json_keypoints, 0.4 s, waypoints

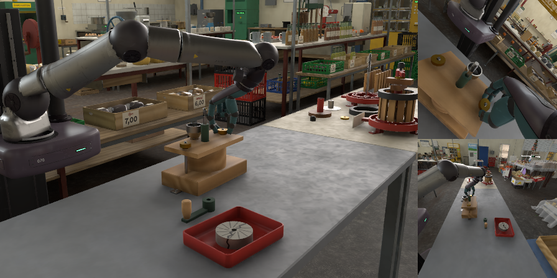R 424 384 127, 0 0 -100, -98 -20 0, 25, tips 15 26 124, 24 66 126, 6 66 125, -10 40 66, -21 39 59. Base. Camera 1155 -554 446, -62 74 -28, 77 64 -1
{"arm": {"points": [424.7, 383.9, 247.1, 446.3, 388.3, 127.0, 402.1, 379.4, 127.2], "thumb": [15.5, 25.7, 124.3], "index": [23.6, 65.6, 125.9], "middle": [6.0, 65.9, 125.0], "ring": [-10.2, 40.4, 66.1], "little": [-21.3, 39.2, 59.3]}, "base": [0.0, 0.0, 0.000]}

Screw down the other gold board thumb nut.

{"arm": {"points": [424.9, 383.9, 246.9, 438.0, 386.6, 126.9, 410.9, 381.2, 127.0], "thumb": [16.4, 41.3, 120.4], "index": [22.6, 55.4, 123.1], "middle": [6.0, 59.8, 122.4], "ring": [-10.2, 40.4, 63.1], "little": [-21.3, 39.2, 57.3]}, "base": [-0.1, -0.1, 0.000]}
